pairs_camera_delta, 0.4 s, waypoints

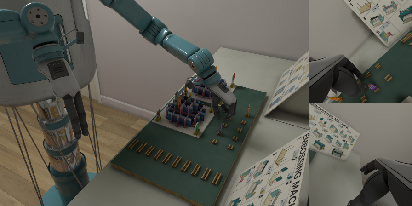R -183 33 634, 3 83 56, 48 48 -73, 96, tips 15 -12 123, 21 106 124, 4 106 125. L 245 53 993, 3 82 57, -86 -27 44, 1, tips 15 -35 124, 16 -59 125, 6 -43 74. Base. Camera 710, -3 -82 -56

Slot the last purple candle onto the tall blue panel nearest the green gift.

R: position x=+0 y=+0 z=+0 | L: position x=+0 y=+4 z=+3 rotation rx=-0.2 ry=+0.1 rz=-0.1 grip=-1 thumb thumb_x=+1 thumb_y=+0 thumb_z=-1 index index_x=+0 index_y=+0 index_z=+0 middle middle_x=+0 middle_y=+0 middle_z=+0
